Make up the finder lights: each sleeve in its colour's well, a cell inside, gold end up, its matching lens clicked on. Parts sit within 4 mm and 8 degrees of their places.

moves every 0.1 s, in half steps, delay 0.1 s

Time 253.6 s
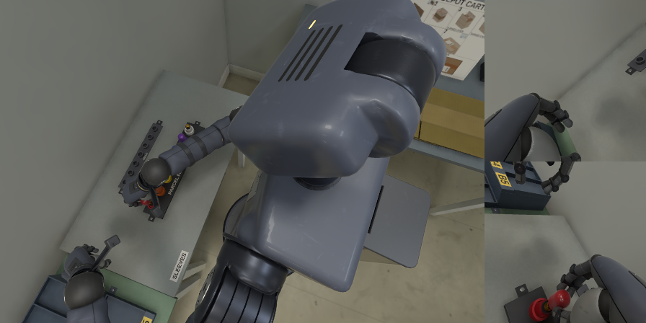C570 R416705289500600501403501476019t515532624i524566625m507564625r490542556l478542551e499673347 L393692244500600500590500456036t515479624i524428625m507427626r490459565l479461560e452627163

hold
R502508502
R505518503
R505522503
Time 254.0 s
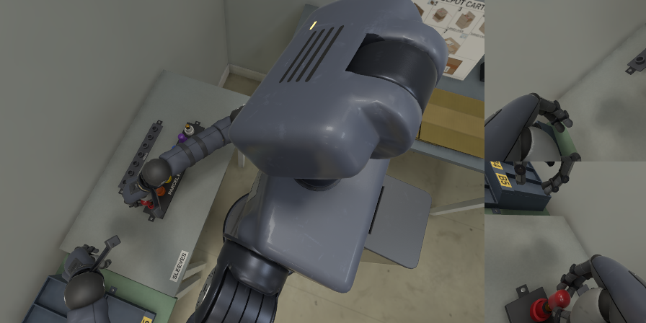C570 R416706289500600501403500476019t515532624i524566625m507564625r490542556l478542551e500674347 L393692244500600500590500456036t515479624i524428625m507427626r490459565l479461560e452627163

R502522502
R502522500
R500516500
R500510502
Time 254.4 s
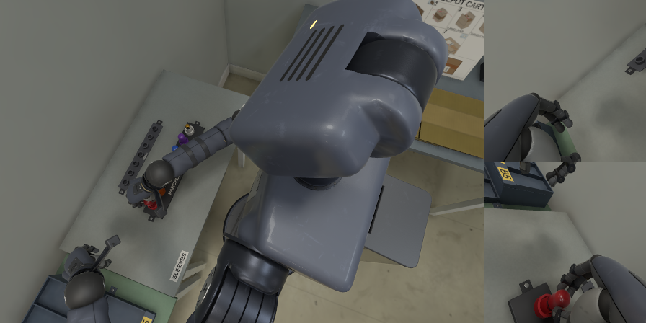C570 R417711289500600500403501476019t515532624i524566625m507564625r490542556l478542551e501675346 L394692244500600500590500456036t515479624i524428625m507427626r490459565l479461560e452627163

R500506502
hold
Rt500511497i499493498r500501500
hold
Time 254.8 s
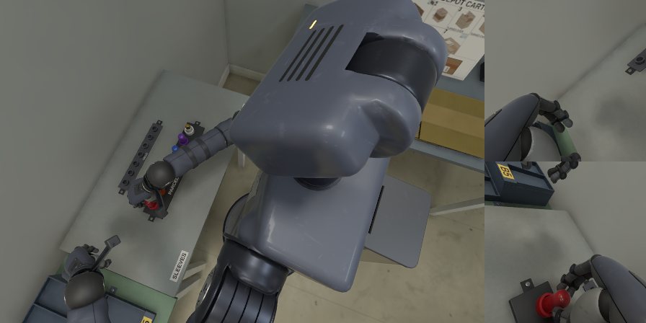C570 R417712289500600500403500476019t515532624i524566625m507564625r490542556l478542551e501675346 L394692244500600500590500456036t515479624i524428625m507427626r490459565l479461560e452627163

hold
Rt501506498i500497499m500497499
Rt501500500i500501500m500500501r500499500
Rt501499500i500502500m500502500
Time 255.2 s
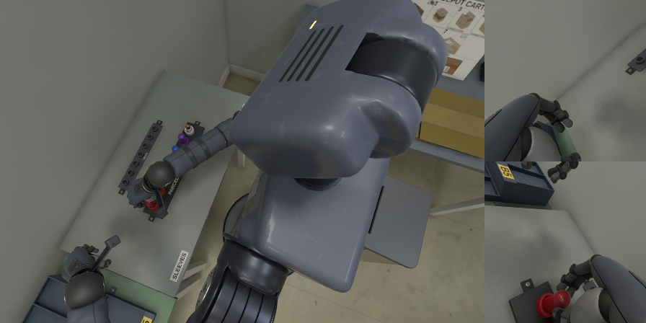C570 R417712289500600501403500476020t515531624i524566625m507564625r490543556l478542551e501675346 L393692244500600500590500456036t515479624i524428625m507427626r490459565l479461560e452627163

Rt500498500i500503500m500503500
Rt500497500i500504500m500504499
Rt500493500i500506500m500506500r500499502l500499501
Rt500493500i500503500r500498503l500500503
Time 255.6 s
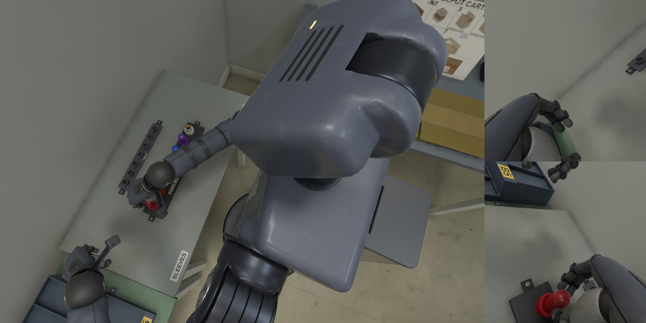C570 R417712289500600501403500476027t515528624i524570625m507568625r490542556l478542551e501675346 L393692244500600500590500456036t515479624i524428625m507427626r490459565l479461560e452627163

R500500500r500499506l500499503
Rr500500504l501498506
Rt500499500m500501500r500500503
Rr500500502l500500503
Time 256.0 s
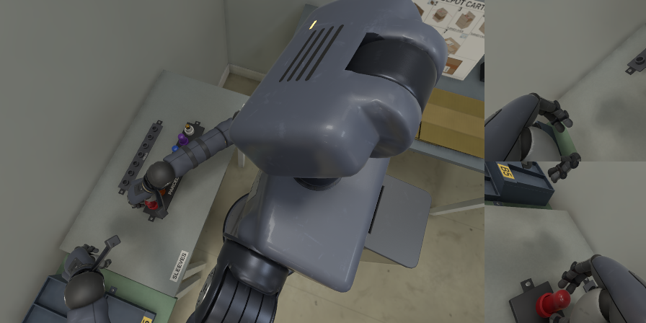C570 R417712289500600501403500476036t515522624i524573625m507572625r490540562l478540556e501675346 L393692244500600500590500456036t515479624i524428625m507427626r490459565l479461560e452627163

Rr500500502l500500502
Rt500499500r500500502
Rr500500502
R500496500r500500502
R500490500
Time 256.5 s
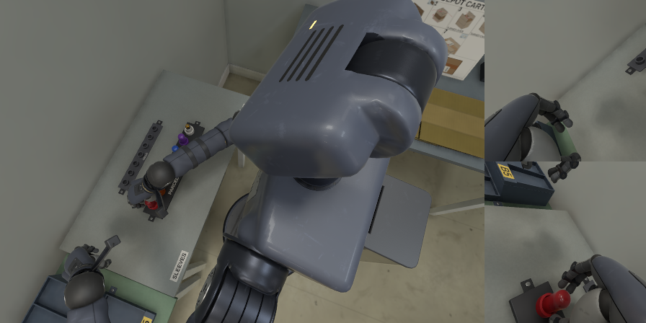C570 R417712289500600501403500476037t515521624i524573625m507573625r490540565l478539559e501675346 L393692244500600500590500456036t515479624i524428625m507427626r490459565l479461560e452627163

R500482500
R500476500
R500474498
R500478498
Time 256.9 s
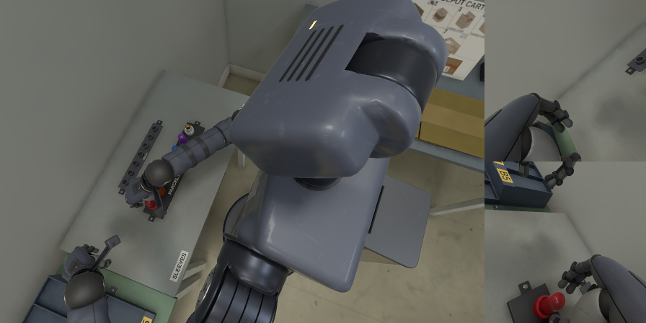C570 R416707289500600501403500476037t515521624i524573625m507573625r490540566l478539559e500674346 L393692244500600500590500456036t515479624i524428625m507427626r490459565l479461560e452627163

R500486498498500500500
hold
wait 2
Rt500508500i500492500m500492500
Rt500511500i500489500m500489500
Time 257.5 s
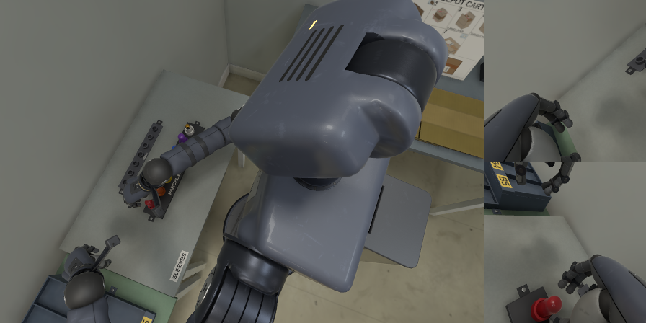C570 R416706288500600500403500476037t515521624i524572625m507573625r490540566l478539559e500674346 L393692244500600500590500456036t515479624i524428625m507427626r490459565l479461560e452627163

Rt500511500i500489500m500488500
Rt500509500i500495500m500495500
Rt500502500i500495500m500495500
Rt500503500
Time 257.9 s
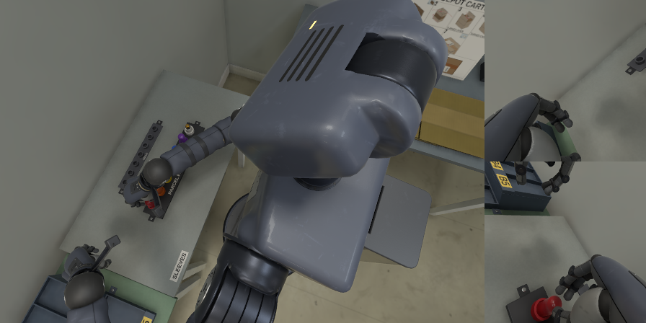C570 R416706288500600500403500476012t515534624i524560625m507560625r490540566l478539559e500674346 L393692244500600500590500456036t515479624i524428625m507427626r490459565l479461560e452627163

Rt500502499i499498499m499498499
Rt501515495i498493497m499493497r500500498l501500499
Rt500502500i500499500m500499500r500500501l501500500
Rt501510497i499494499m500494498r500500498l500500499
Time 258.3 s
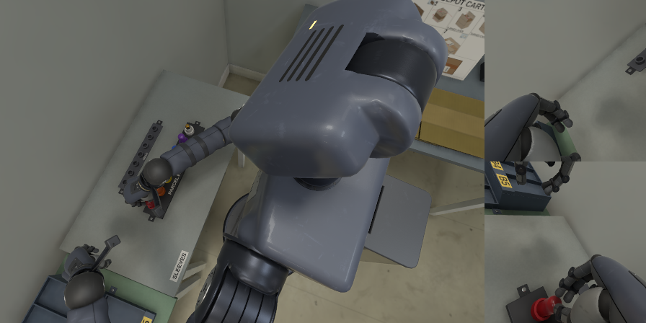C570 R416706288500600500403500476000t516542622i523555624m506555623r490540565l479539559e500674346 L393692244500600500590500456036t515479624i524428625m507427626r490459565l479461560e452627163

Rt502518492i498490497m499491496r500500497l500500497
Rt500499500i500501500m500500501r500500501l500500501
Rt499492503i501504501m501505502r500500502
Rm501506502l500500502
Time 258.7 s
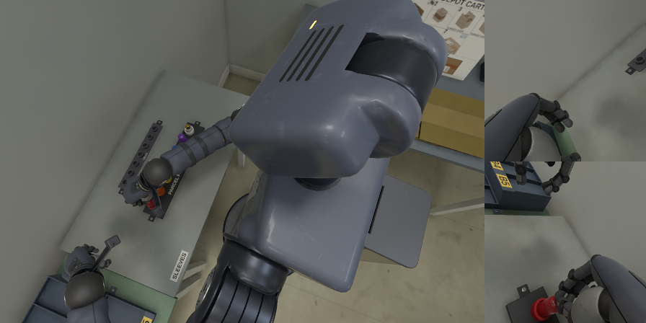C570 R416706288500600500403500476000t515542622i523555624m506554624r490540565l479539559e500674346 L393692244500600500590500456036t515479624i524428625m507427626r490459565l479461560e452627163

Ri501502501
Rt500498501m500501501
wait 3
R500502500
hold
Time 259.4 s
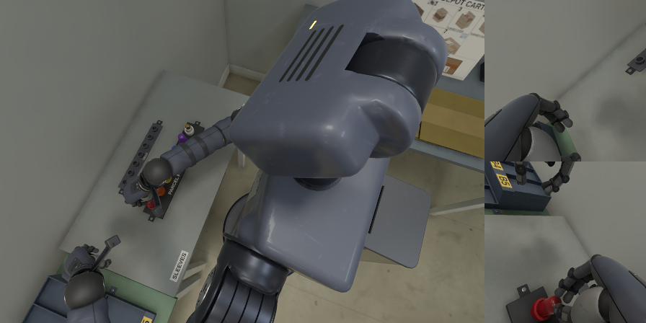C570 R416706289500600500403500476006t515536625i524557625m506557626r490540566l479539559e500674346 L393692244500600500590500456036t515479624i524428625m507427626r490459565l479461560e452627163

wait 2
R500502500
R500508500
R502514502
R502518502
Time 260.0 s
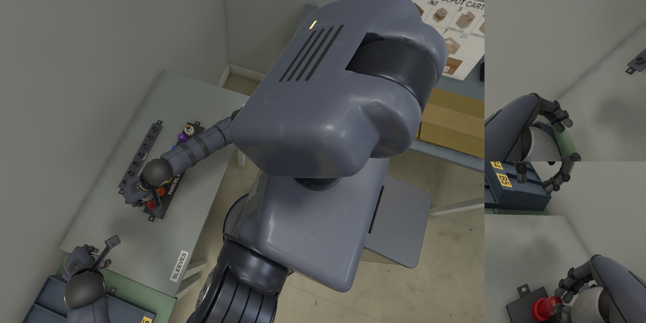C570 R416707288500600500403500476006t515536625i524557625m506557626r490540566l479539559e500674346 L393692244500600500590500456036t515479624i524428625m507427626r490459565l479461560e452627163

R502524502502500500500
R502528502
R502532502m500498499 L498502500
R500534502
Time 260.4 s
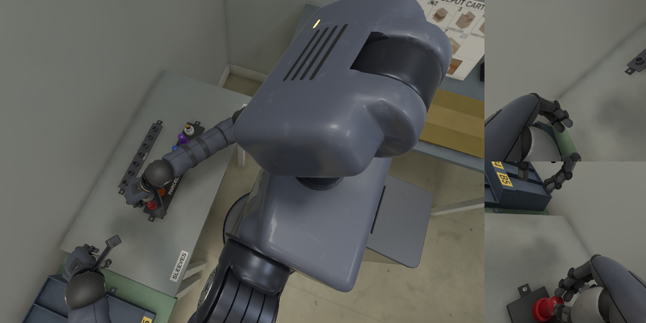C570 R416708288498600500403498476007t514536624i524557625m506560626r490540566l479539559e500674346 L394692244500600500590500456036t515479624i524428625m507427626r490459565l479461560e452627163

Rt502500500m500496498
hold
R501532504m500495498
Ri500499500
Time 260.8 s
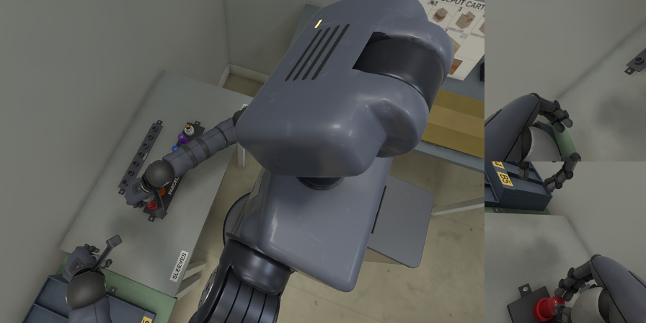C570 R416708288499600500403499476008t514536624i524557625m507560626r490540566l479539559e500674346 L394692244500600500590500456036t515479624i524428625m507427626r490459565l479461560e452627163

R501528504t502502500i499498500m499495498
R501516504t502499500i500501500m500498498
R501502504t502494501i500507500m500504499
R501498504t502490501i501511500m500508499
Rt501489501i500510500
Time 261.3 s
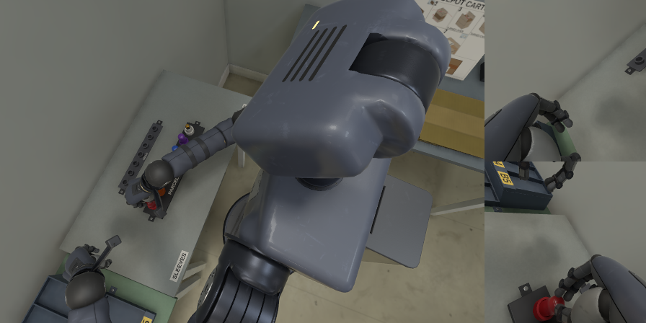C570 R416708288500600500403500476012t515534624i524561625m506562625r490540566l479539559e500674346 L393692244500600500590500456036t515479624i524428625m507427626r490459565l479461560e452627163

R502502502t500490501i500505500
R502506502t500493500
R500510502t500497500
R500514502t500501500
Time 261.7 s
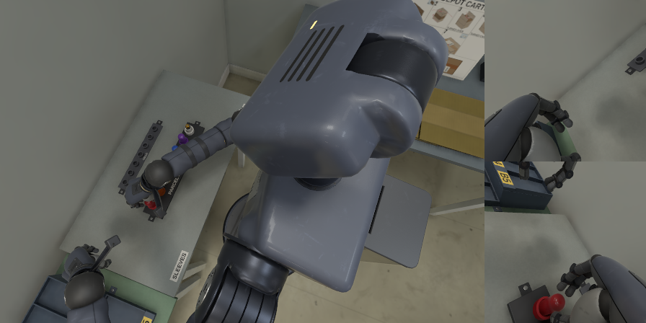C570 R417708288500600500403500476030t515523624i524568626m506568625r490540566l479539559e501675346 L394692244500600500590500456036t515479624i524428625m507427626r490459565l479461560e452627163

R500516500
R502514500t500502500
R502510500
hold
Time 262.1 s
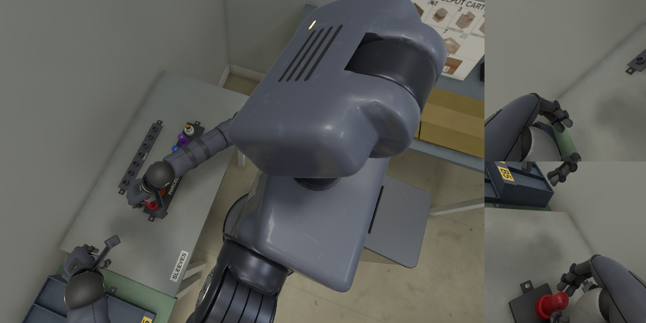C570 R417712289500600500403500476029t515525624i524568626m506568625r490540566l479539559e502675346 L393692244500600500590500456036t515479624i524428625m507427626r490459565l479461560e452627163

R500504500
hold
hold
hold
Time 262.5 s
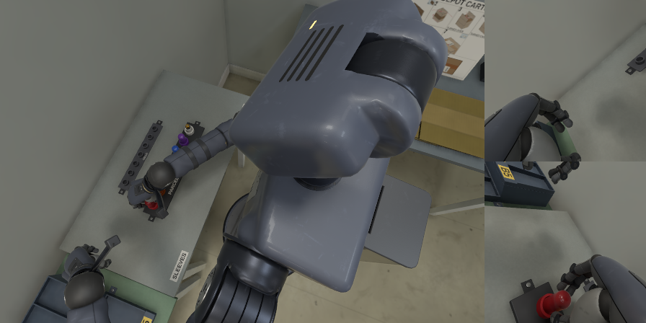C570 R417712289500600500403500476029t515525624i524568626m506568625r490540566l479539559e502675346 L393692244500600500590500456036t515479624i524428625m507427626r490459565l479461560e452627163

Rt500505500i500494500m500495500
hold
Rt500505500m500495500
Rt500504499i499498499m500500499
Rt501509497i499496498m500498498r500500498l500500498
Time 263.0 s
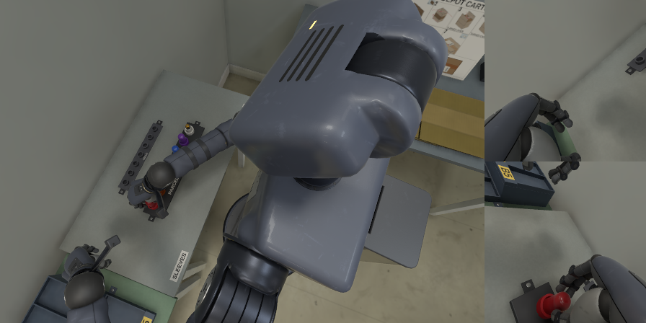C570 R417712289500600500403500476022t515528625i524564626m506564625r490540566l479539559e502675346 L393692244500600500590500456036t515479624i524428625m507427626r490459565l479461560e452627163

Rt501514496i499494498m500495498r500500497l501500497
Ri499493498r500500497
Ri499492498m500494498r500500497l501501497
Rt502513497m500493498r500500497
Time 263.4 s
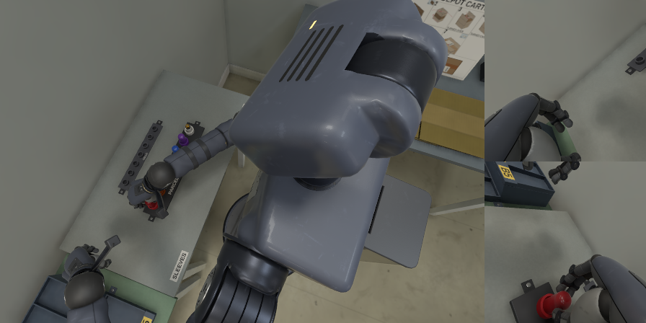C570 R417712289500600500403500476020t515530624i524564625m506564625r490540562l479540556e502675346 L393692244500600500590500456036t515479624i524428625m507427626r490459565l479461560e452627163

Rr500500497l500500498
R500498500r500500497l500500498
R500494500
R500490500t502513496r500501497l500501498
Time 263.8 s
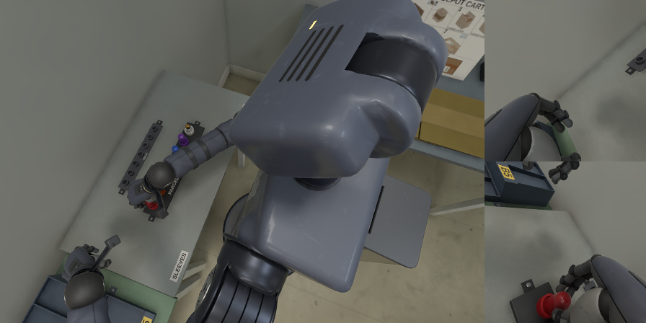C570 R417712289500600500403500476019t515530624i524563625m507564625r490540559l479540553e502675346 L393692244500600500590500456036t515479624i524428625m507427626r490459565l479461560e452627163

R502488500
R502490500
Rr499501499l500501499
hold
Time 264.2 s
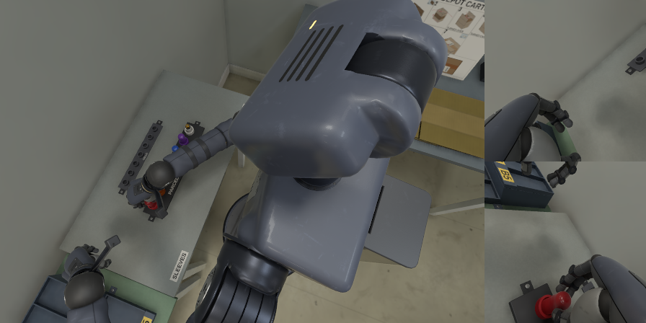C570 R417710289500600500403500476019t515530624i524563625m507564625r490541557l478542551e501675346 L393692244500600500590500456036t515479624i524428625m507427626r490459565l479461560e452627163

hold
R500508502t501507498i499496499m500497499e499498506 L500492502
R500516502t499500500i500499500m500499500r501500500 L501484504
R500512502t500499500i500502500m500502500 L500472510500500502500
Rt500498500i500503500m500503500 L497460519501502504500
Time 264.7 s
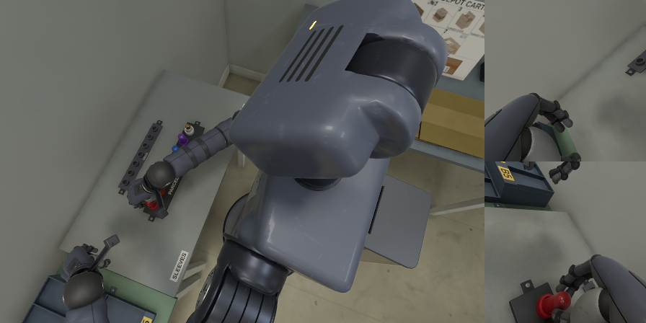C570 R417712289500600500403500476021t514528624i524564625m507564625r490542557l478542551e501675346 L393690245500600500590500456036t515479624i524428625m507427626r490459565l479461560e452627163

Rt500497500i500504500m500504500 L497446531503502506500
R500498500t500493500i500507500m500507500r499499502l500499501 L496440539505502507500
R500488500r500497503l500498505 L495438543506502511500
R500472502t501496500r500499506l500499504 L495438543506504513500
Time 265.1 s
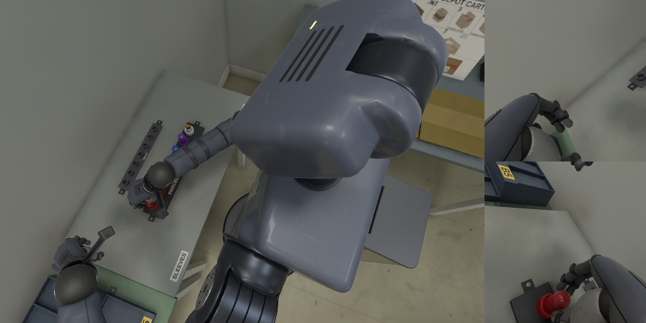C570 R417712289500600500403500476032t514523624i524570625m507571625r490541558l478541552e501675346 L392678252495600503589506455036t515479624i524428625m507427626r490459565l479461560e449629166

R503454508r500500504l500499502 L495438545508504513500
R505440519500502502500i499501500r500500503l501499503 L495438547508504513500
R511434543500506502500r500500502 L493440548508504515500
R516432564501508504500r500500502l501500504 L493442548508504515500
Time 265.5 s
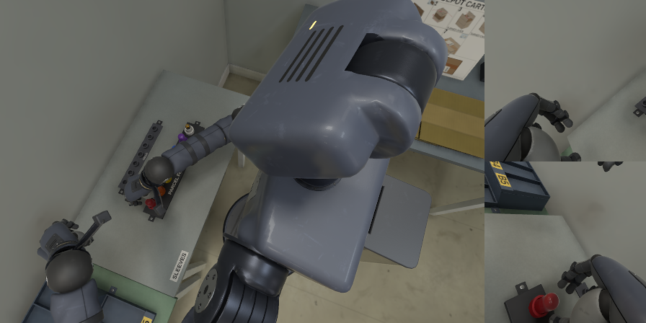C570 R417701292499600500403499477037t515521624i524573625m507573625r490539563l479539557e500673350 L390664262485599508587517453036t515479624i524428625m507427626r490459565l479461560e445634171

R520436580501510506500r500500502l500500502 L495442549508504515500
R521440584499512508500 L495442549508504515500
R521444586500514510500r500501501 L495444547508504515500
R521446586502516510500r500501501e529490554 L495450545508502513500
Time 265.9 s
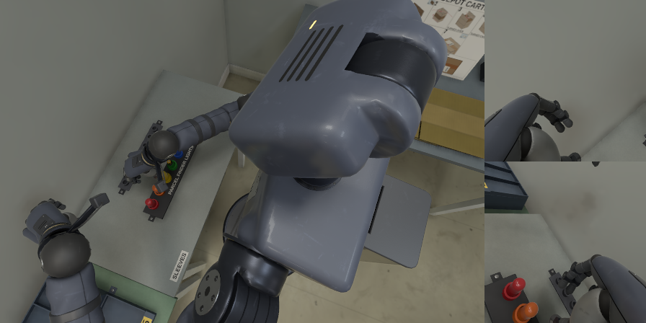C570 R421687309493600500401493485037t515521624i523573625m507573625r491539565l479539559e506672362 L388652272474595515583530452036t515479624i524428625m507427626r490459565l479461560e439639180

R523446585502518510500e529488554 L494462539505502509500
R521446586502518512500 L495474533503502506500
R521446586502520512500 L497490523503502504500
R521446586502520512500 L498500512
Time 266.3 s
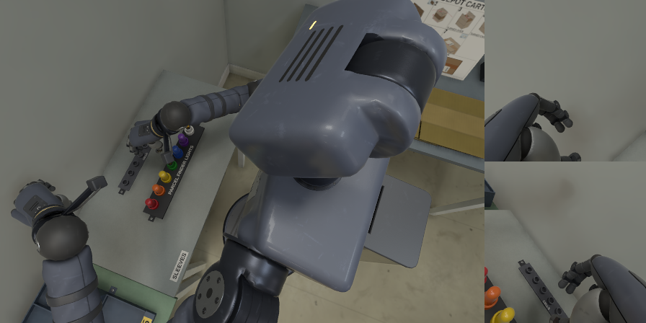C570 R425676328485599503401485499037t515521624i523573625m507573625r491540566l479539559e512670373 L387644281469593519580536452036t515479624i524428625m507427626r490459565l479461560e434642187

R523446585502520512500 L499504504
R523446583502518512500
R521446586502518510500
R521446586502520510500
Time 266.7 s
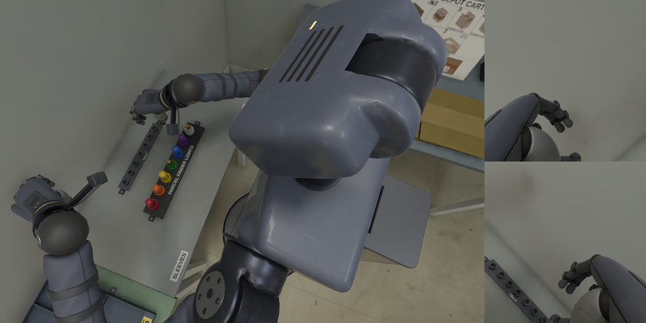C570 R429664347476597506404476513037t515521624i523573625m507573625r491540566l479539559e519667382 L386645282468593519579537452036t515479624i524428625m507427626r490459565l479461560e434642188

R521446586502518512500
R521446586502516512500
R521446586502516510500 L502500500
R523448585501514508500
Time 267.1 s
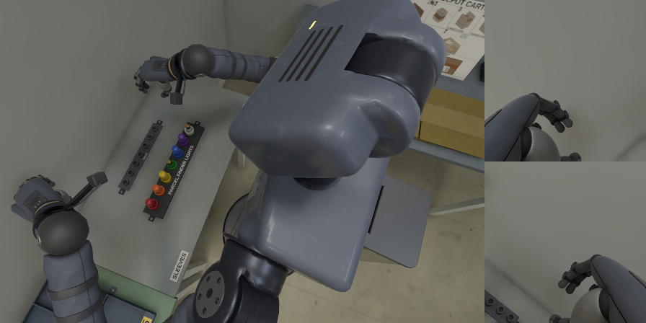C570 R433652366469595510409468525037t515521624i523573625m507573625r491540566l479539559e526662389 L386645282468593519579537452036t515479624i524428625m507427626r490459565l479461560e434642188

R521458582501512508500e535472533
R517470572501510506500e536476527
R512490549501506504500e531488516
R506504527500504502500
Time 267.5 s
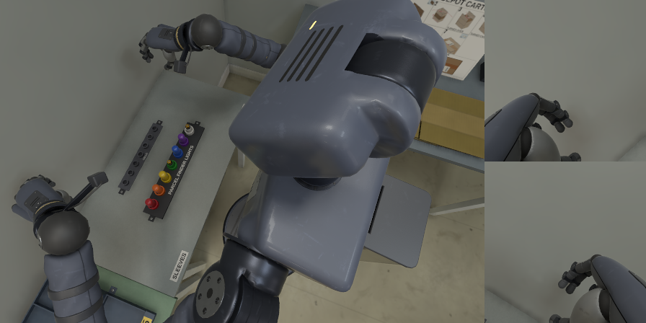C570 R437643383465593513413463532037t515521624i523573625m507573625r491540566l479539559e533657395 L387645282468593519579537452036t515479624i524428625m507427626r490459565l479461560e434642188

R502506512
R500502502
hold
hold
